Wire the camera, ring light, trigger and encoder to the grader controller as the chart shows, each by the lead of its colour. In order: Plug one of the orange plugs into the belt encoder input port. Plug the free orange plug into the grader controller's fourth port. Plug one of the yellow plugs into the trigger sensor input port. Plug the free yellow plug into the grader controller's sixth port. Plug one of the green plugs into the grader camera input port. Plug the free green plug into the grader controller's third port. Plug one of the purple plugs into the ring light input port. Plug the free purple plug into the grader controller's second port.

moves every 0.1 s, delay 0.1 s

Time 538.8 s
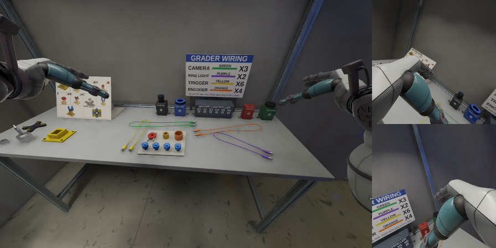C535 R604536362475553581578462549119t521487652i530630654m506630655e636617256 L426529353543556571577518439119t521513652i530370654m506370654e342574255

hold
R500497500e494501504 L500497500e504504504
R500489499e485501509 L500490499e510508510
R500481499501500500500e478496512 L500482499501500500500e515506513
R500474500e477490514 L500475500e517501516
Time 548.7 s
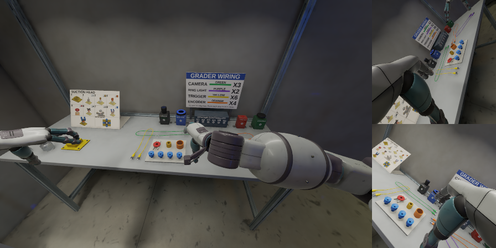C535 R510596356488592538475461588119t521487652i530630654m506630654e637579298 L372591340494592539426522436119t521514652i530370654m506370654e342591203

hold
B502498500
B507494499
R501500501 B514488498
B521482497
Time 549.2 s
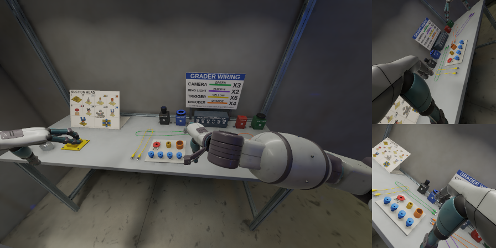C535 R510596356488592538475460588119t521487652i530630654m506630654e637579298 L373591341495592539426523436119t521514652i530370654m506370654e343592204

B528476496
B533471495
B537467494
B539465494
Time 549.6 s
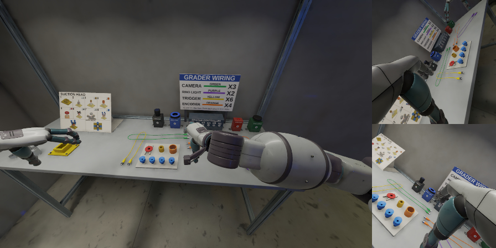C535 R510596356488592538475461589119t521487652i530630654m506630654e637579298 L373591340495592539426523436119t521514652i530370654m506370654e343592203

B541464494
B541464494
B540465494
B537467494
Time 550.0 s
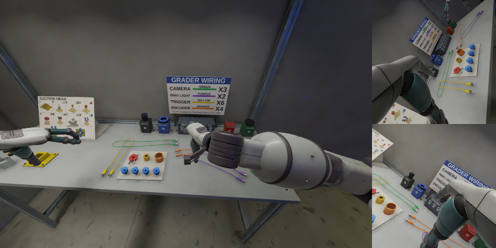C535 R510596356488592538475461589119t521487652i530630654m506630654e637579298 L372591340494592539426522436119t521514652i530370654m506370654e342591203

B534470495
B529475496
B524480497
B517485497
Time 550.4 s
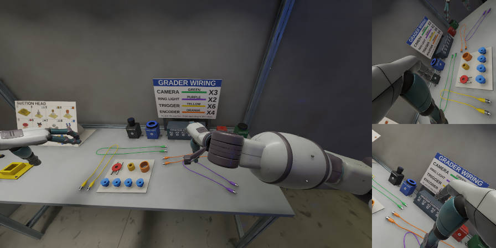C535 R510596356488592537475461589119t521487652i530630654m506630654e636579297 L372591340494592539426522436119t521514652i530370654m506370654e342591203

B510491498
hold
hold
hold
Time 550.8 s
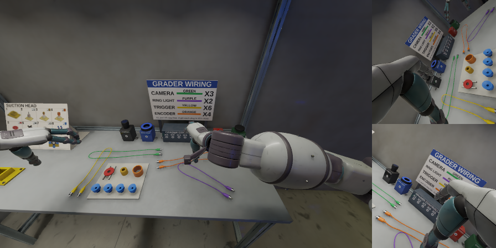C535 R510596356488592537475461589119t521487652i530630654m506630654e636579297 L372591340494592538426522436119t521514652i530370654m506370654e341591203

hold
hold
hold
hold
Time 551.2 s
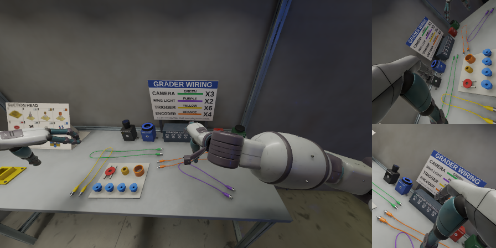C535 R510596356488592537475461589119t521487652i530630654m506630654e637579298 L373591340494592539426522436119t521514652i530370654m506370654e342591203

hold
hold
hold
hold
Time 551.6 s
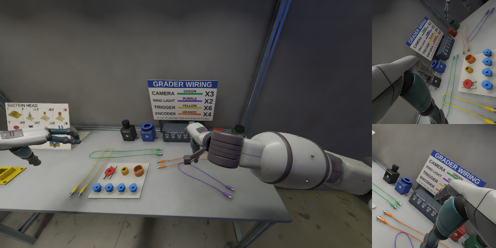C535 R510596356488592538475461589119t521487652i530630654m506630654e637579298 L373591341494592539426522436119t521514652i530370654m506370654e342591203

Le503507503
Le507517508
Le510523511
Le511524513
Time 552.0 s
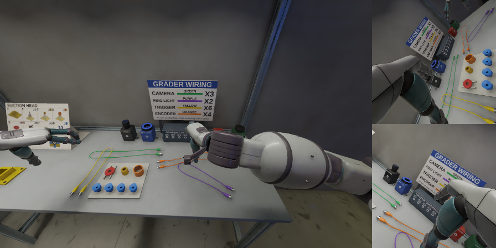C535 R510596356488592538475461589119t521487652i530630654m506630654e636579298 L372591340494592539426522436119t521514652i530370654m506370654e344595205

L501500501e511523514
Le512523515
Le513523516
Le514523517
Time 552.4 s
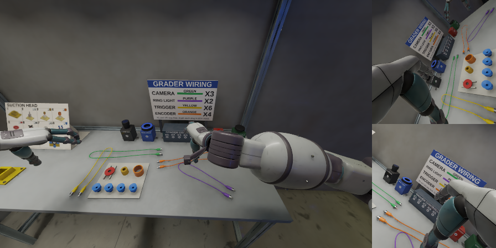C535 R510596356488592537475461589119t521487652i530630654m506630654e637579298 L372591340494592539426522436119t521514652i530370654m506370654e349605210

L501500500e515523518
Le515521518
hold
hold
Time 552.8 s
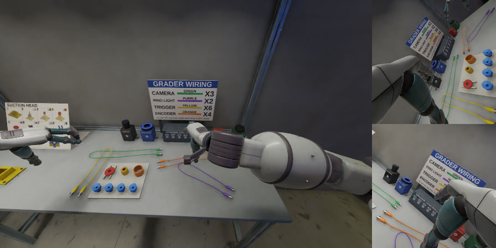C535 R510596356488592538475461589119t521487652i530630654m506630654e637579298 L372591340494592539427523436119t521514652i530370654m506370654e355615217

L500500500
hold
hold
hold
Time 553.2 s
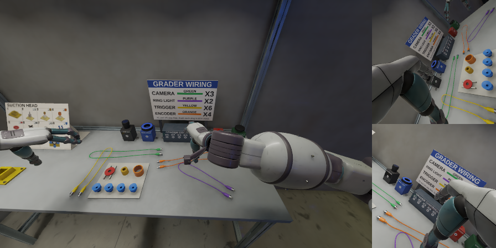C535 R510596356488592537475461589119t521487652i530630654m506630654e637579298 L373591340494592539427522436119t521514652i530370654m506370654e355615218

Ri499500500m500495500
Ri497500500m500471496
Ri494500500m501440476
Ri493500499m502439452
Rm502462450
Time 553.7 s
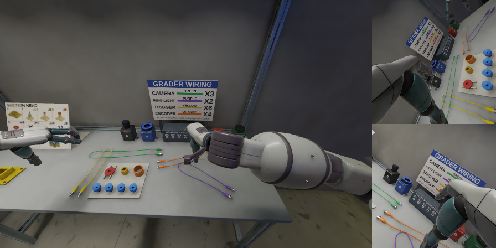C535 R510596356488592537475461589098t521486652i525629653m506580639e637579298 L373591340494592539427522436119t521514652i530370654m506370654e355615218

Rm502486470
Rm501496490
Rm500498493
Rt500501500i500499500
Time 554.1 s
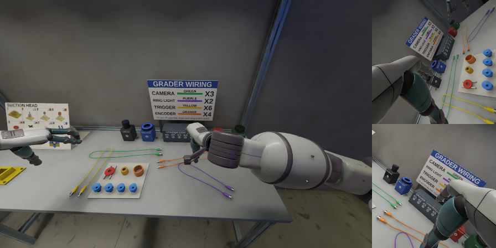C535 R510596356488592537475461589084t521486652i522626654m509555598e637579298 L373591340494592539427522436119t521514652i530370654m506370654e355615218

R498501500t500504501i500495500
R496503500t500507501i500493500
R494506501499500500500t500509501i500494499
R492507501t500510500i500494498
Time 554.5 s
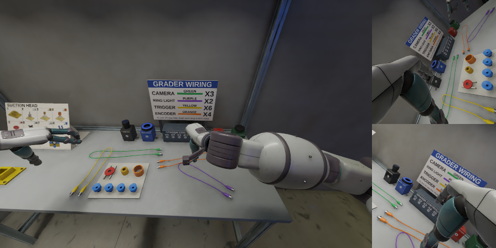C535 R509597356488592537475461589073t522492653i522616656m508554593e636579298 L372591340494592539427522436119t521514652i530370654m506370654e355615218

R490508502499500500500t499510500i499493499
R487510502499500500500t500510500i500492500
R484513501498500500500t500511500i500490496
R481515501t500510498i501490490e484509510
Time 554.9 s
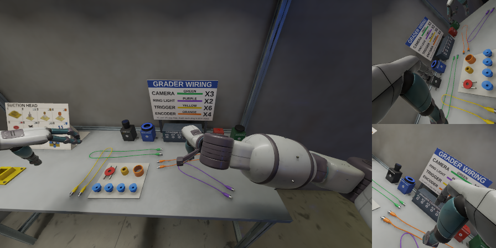C535 R504601357488593536475462589055t521505653i522606654m508554593e632582301 L372591340494592539427522436119t521514652i530370654m506370654e355615218

R479517502499500501500t501510491i502491485
R478518502499500502500t502511484i502492486
R477520502498499501500t502509483i501497492
R476519503498499501500t501504490i501496496e479513509
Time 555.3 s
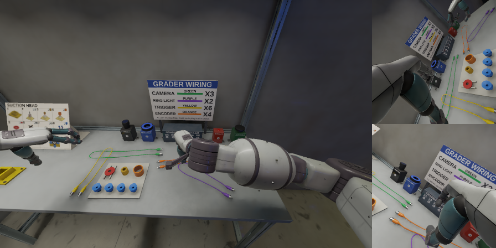C535 R495608358487593533476464590032t523521641i524593637m508554593e624587304 L373591340494592539427522436119t521514652i530370654m506370654e355615218

R475520503t501505496i501496499e478512509
R474521503498500501500t500504498e477513508
R475520503496500499500t500503499
R476520503494500498500t500498501
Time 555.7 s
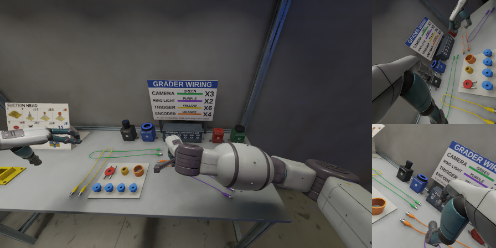C535 R484617359486594530475467591025t524526633i525589635m508554593e614593308 L373591340494592539427522436119t521514652i530370654m506370654e355615218

R478520503493500497500t500501500
R480520503493500497500
R483518502493500497500e479502509
R486518502494500497500e482501508
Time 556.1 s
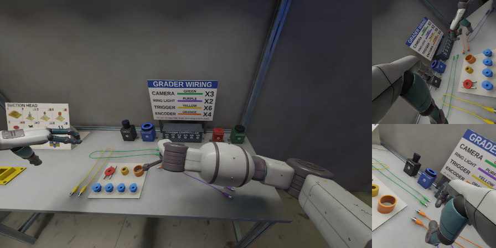C535 R476626360490598520474478594024t524528633i525588635m508554593e603597312 L373591340494592539427522436119t521514652i530370654m506370654e355615218

R490517502495500497500 L500500500
R493518501496500498500
R495515501497500499500
R497514501498500499500
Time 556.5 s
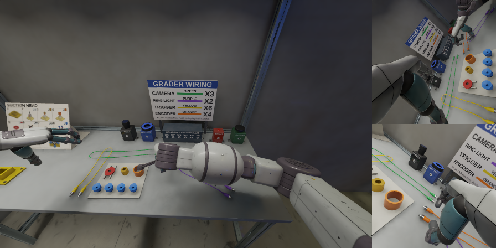C535 R472633360494599513474486595023t524528633i525588635m508554593e597598315 L372591340494592539427522436119t521514652i530370654m506370654e355615218

R499511500
R500508500
R500507500
R499506500
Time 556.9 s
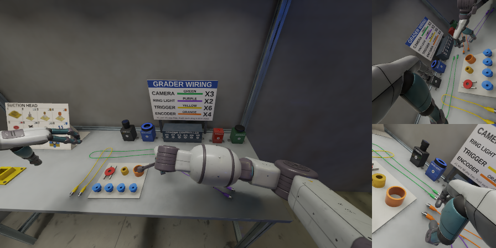C535 R471638360495599512474487596023t524528633i525588635m508554593e596600314 L372591340494592539427522436119t521514652i530370654m506370654e355615218

R500504500499500500500
R500501500
R500500500500500500500e501496502
hold
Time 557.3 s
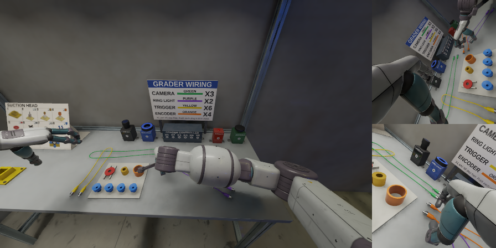C535 R471639360495599511474488596023t524528633i525588635m508554593e596601313 L372591340494592539427522436119t521514652i530370654m506370654e355615218

hold
hold
R500501501
R501504502
R501505502
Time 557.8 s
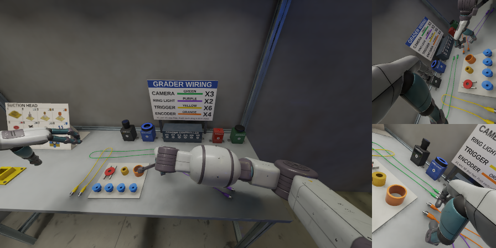C535 R471640361495599511474488596023t524528633i525588635m508554593e596600314 L372591340494592539427522436119t521514652i530370654m506370654e355615218

R501505502
R501505502
R501506502
R501506503
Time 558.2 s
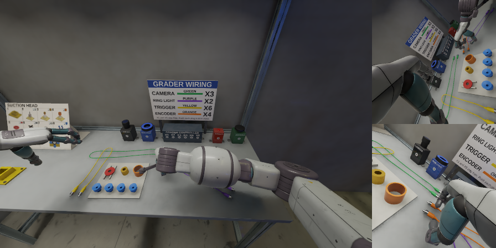C535 R471642361495599511473488596023t524528633i525588635m508554593e596601313 L372591340494592539427522436119t521514652i530370654m506370654e355615218

R501505503500499500500
R501505502
R501505502
R501505502
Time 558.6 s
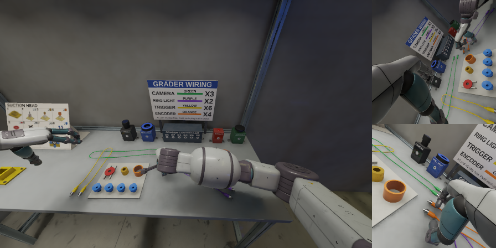C535 R472644362495599511473488595023t524528633i525588635m508554593e596602313 L372591340494592539427522436119t521514652i530370654m506370654e355615218

R501505503
R500505502
R500505502
R501506501
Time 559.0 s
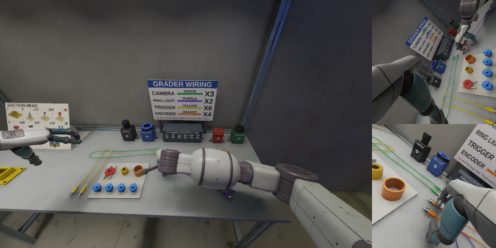C535 R472646363495599511473488595023t524528633i525588635m508554593e597603312 L372591340494592539427522436119t521514652i530370654m506370654e355615218

R501506501
R500506500
R500505500
R500506500
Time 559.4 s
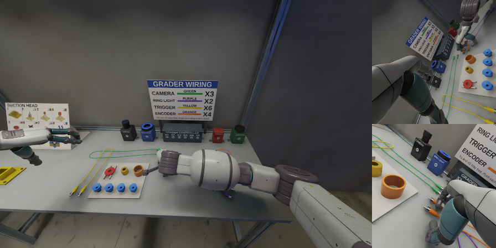C535 R472649364495599511473488595023t524528633i525588635m508554593e597604311 L372591340494592539427522436119t521514652i530370654m506370654e355615218

R500506500e501499500
R500506500
R500500500
hold
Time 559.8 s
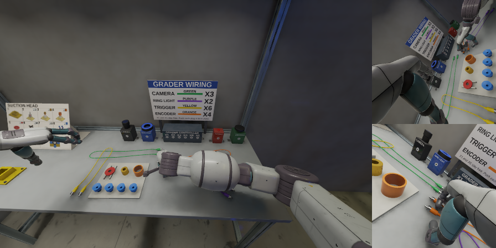C535 R472650364494599512473487595023t524528633i525588635m508554593e597604311 L372591341494592539426522436119t521514652i530370654m506370654e355616219

Ri499501500
hold
Ri500501500
hold
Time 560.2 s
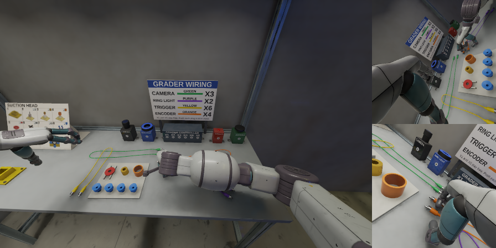C535 R472650364495599511473488595024t524528633i525589635m508554593e597604311 L372591341494592539427522436119t521514652i530370654m506370654e355616218

R501500497t500503500i500496500
R502500492t500505500i500495500
R502500489499500500500i501495500
R502501490498500499500i501495500
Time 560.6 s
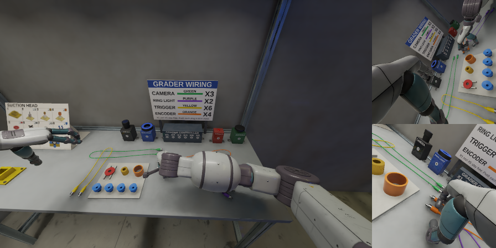C535 R473650361495599511473488595018t524531633i525585635m508554593e597604311 L372591340494592539427522436119t521514652i530370654m506370654e355616218

R502501492496500498500i501495500
R501502494494500498500t500501500i500495500
R501502497494500499500t500502500i500495500
R500502499495500499500t500503500i500495500
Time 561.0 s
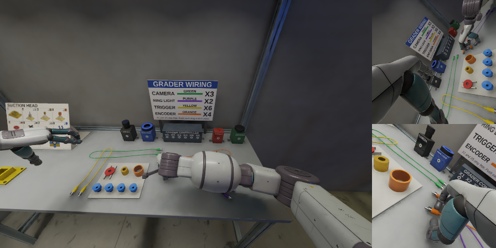C535 R474650358497600505473495596013t524534633i526579635m508554593e597604311 L372591341494592539427522436119t521514652i530370654m506370654e355616218

Rt500504500i501495500
R500501500499500499500i501495500
Rt500503500i501495500
Rt500503500i500496500
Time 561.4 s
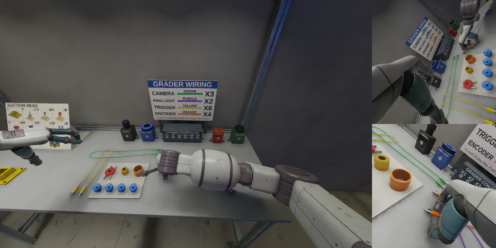C535 R474651358498600501472498596005t524538633i527573635m508554593e596604311 L372591341494592539427522436119t521514652i530370654m506370654e355616218

Rt500504500i500496500
Rt500499500i499500500
Rt501504498i501497498m500500498
Rt501508496i502492496m500499496
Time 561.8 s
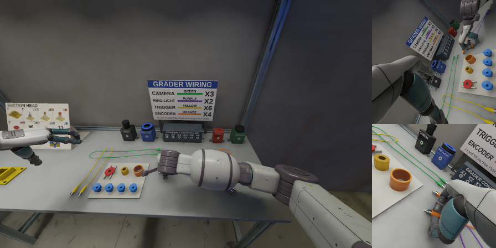C535 R474651358498600501472498596003t524539633i527570635m508554593e596604311 L372591341494592539427522436119t521514652i530370654m506370654e355616218

Rt501512495i502489495
R500499500m501500496
R500498500t501512496i501489495m501500496
R500494501i502489495m500500496
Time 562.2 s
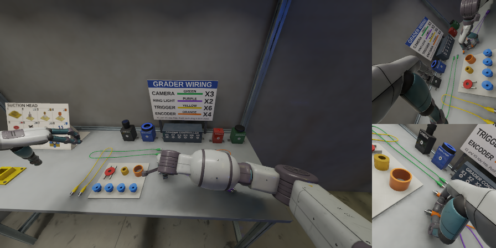C535 R474651358498600501473498596000t524541632i527569634m509554588e596604311 L372591341494592539427522436119t521514652i530370654m506370654e355616218

R500488501t502512495m500500496
R503479501501502501500i502489494m500500496
R507470502502505501500
R516463506504509502500m500501497e510489503
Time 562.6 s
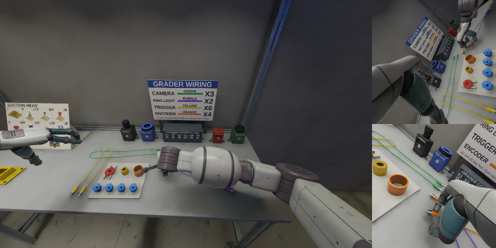C535 R475644358497600502475497597000t524541633i527569635m509554582e597602312 L372591340494592539427522436119t521514652i530370654m506370654e356616218

R526458511507513504500e517487500
R535458514508517505500e522490496
R540460517509519506500m500501498e522493493
R542464517510521506500e520495492
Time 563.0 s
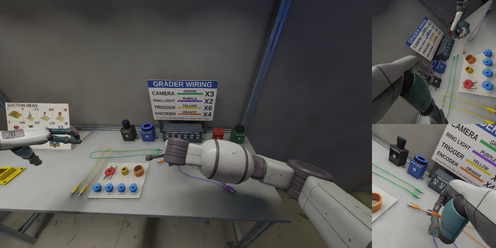C535 R486626363492599513496486599000t524541633i527568635m509555580e603598312 L372591340494592539427522436119t521514652i530370654m506370654e355616218

R542466517510523506500e517496493
R542469517509523506500e513497494
R541471518508524506500e510498495
R543474517506524506500e509498495
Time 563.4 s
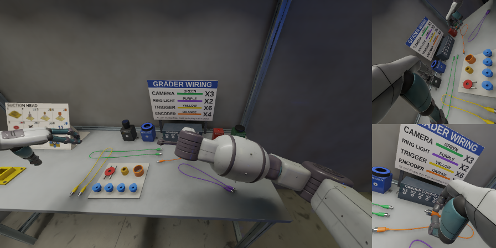C535 R504612371489595530529474592000t524541633i527568635m509556578e612596308 L372591340494592539427522436119t521514652i530370654m506370654e355616218

R545479517505525507500e508499495
R548487517503525506500e509501494
R550492517501525506500e508502494
R548498515499524505500e507501494
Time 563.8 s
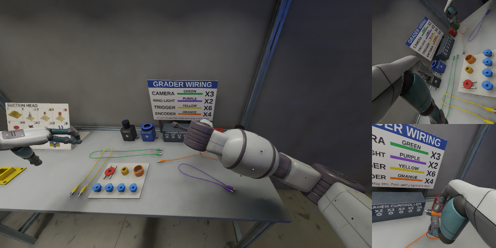C535 R524603378491591539562474574000t524541633i527568635m509556578e616596305 L372591341494592539427522436119t521514652i530370654m506370654e356616218

R543506512497522504500e515480501
R539509510496520503500e524452509
R541513510494520503500e526440510
R546518510492522504500e521447506
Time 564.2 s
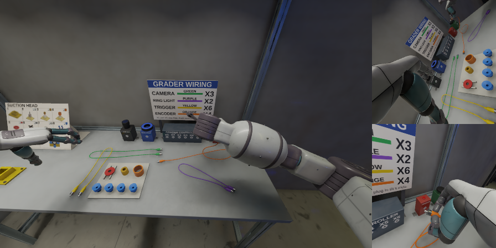C535 R542605383496592538583482552000t524541633i527568635m509556578e623587305 L372591340494592539427522436119t521514652i530370654m506370654e355615218

R549520510490523505500e516460502
R550521510488523504500e511471501
R550522511486522504500e508470502
R551524512486522503500e507464503
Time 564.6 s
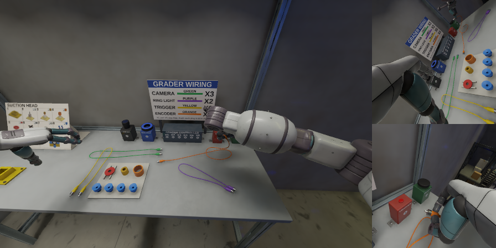C535 R563615387501597525597493523000t524541633i527568635m509556578e631569306 L372591340494592539427522436119t521514652i530370654m506370654e355615218

R551525513487521503500e504461505
R551527513487519502500e500469505
R545527513489515502500e497488504
R537527514492512501500e495504504
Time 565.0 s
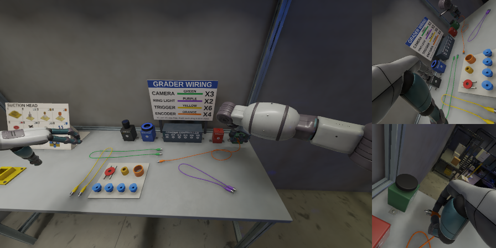C535 R585626392501600506600500494000t524541633i527569635m509556578e633555308 L372591341494592539427522436119t521514652i530370654m506370654e355616218

R526528513495507501500e493511505
R514526512
R505519510500500499500
R501515506
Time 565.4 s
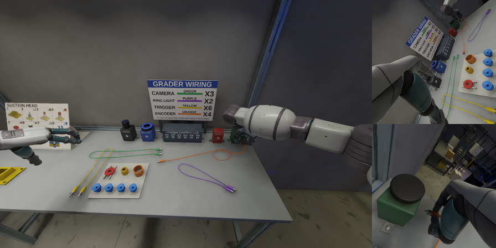C535 R594637397499600499599501485000t524541633i527569635m509556578e630558309 L372591340494592539426522436119t521514652i530370654m506370654e355615218

R499508503
hold
hold
R500500500501500500500
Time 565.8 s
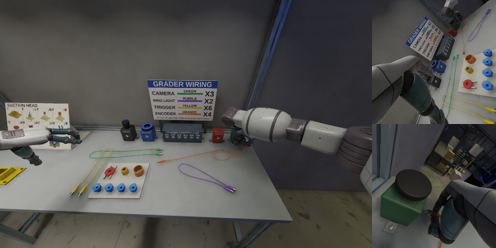C535 R595640398500600499599500485000t524541633i527569635m509556578e628560311 L372591340494592539427522436119t521514652i530370654m506370654e355615218

hold
hold
R500499502
R500499504500501500500
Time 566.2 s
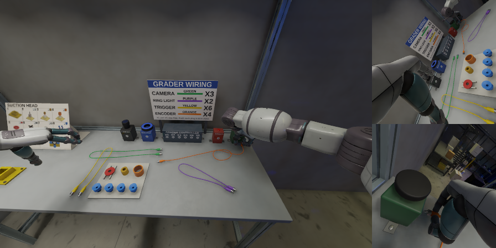C535 R595640398500600500599500485000t524541633i527569635m509556578e629560310 L372591340494592539427522436119t521514652i530370654m506370654e355616218

R501500505500502500500
R501501505500502500500
R501500505500502500500
R501499505500502500500
